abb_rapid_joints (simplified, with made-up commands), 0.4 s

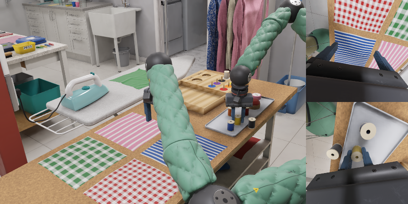R joints 127 24 -115 126 -66 66 -31, 539 27 28, 0 -1 -100, 87 50 0, 29. L joints 107 71 -81 112 105 -110 -49, 639 451 182, 0 -1 -100, 100 -5 0, 110. Torso joints 445. Base. Camera 52 1203 706, 58 -70 -42, -79 -62 -5
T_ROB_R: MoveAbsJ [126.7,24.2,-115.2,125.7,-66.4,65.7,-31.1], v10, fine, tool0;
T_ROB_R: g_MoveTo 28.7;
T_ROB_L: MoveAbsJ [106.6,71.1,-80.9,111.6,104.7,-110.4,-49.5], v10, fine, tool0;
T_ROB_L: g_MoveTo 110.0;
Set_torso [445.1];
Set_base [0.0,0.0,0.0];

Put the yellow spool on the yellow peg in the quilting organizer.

T_ROB_R: MoveAbsJ [128.9,25.2,-113.1,124.8,-62.8,68.3,-32.8], v100, fine, tool0;
T_ROB_R: g_MoveTo 22.8;
T_ROB_L: MoveAbsJ [106.6,71.2,-80.9,111.7,104.7,-110.4,-49.4], v10, fine, tool0;
